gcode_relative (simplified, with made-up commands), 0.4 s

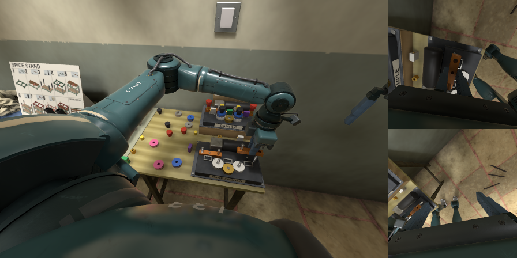R 546 -194 263, 0 0 -100, 0 -100 0, 110. L 450 42 104, 1 0 -100, -90 -43 -1, 19. Base. Camera 96 48 479, 59 42 -69, 58 -81 0

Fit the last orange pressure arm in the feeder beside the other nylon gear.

T2 G91 G1 X0.3 Y1.4 Z-17.6 A0.0 B0.0 C0.5 S15.9
